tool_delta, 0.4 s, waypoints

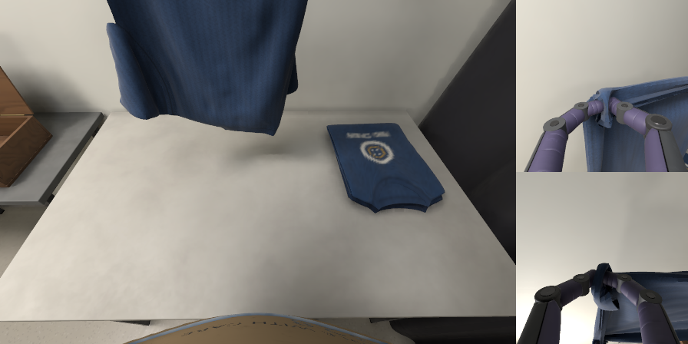R 128 -213 440, -35 9 93, 1 100 -9, 0, tips 0 -11 144, 0 6 143. L -225 -212 441, 38 9 92, 93 -3 -37, 0, tips 0 13 144, 0 -3 142. Base. Head 0 52. Camera 567, 0 79 62, 100 0 0

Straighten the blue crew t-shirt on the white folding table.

R502500500500500500500t500525484i500467477 L501499500500501500500t500473485i500530478 B500500500 E500499
